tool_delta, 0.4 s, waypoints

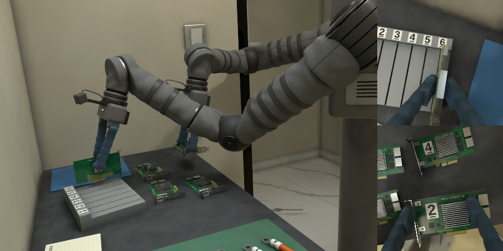R -27 295 985, -23 97 -9, -31 2 95, 83. L -262 292 850, -33 92 -20, -50 1 87, 11. Camera 376, -2 24 97, 100 8 0

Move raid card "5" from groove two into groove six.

R500500500500500500487 L497499507500499500489
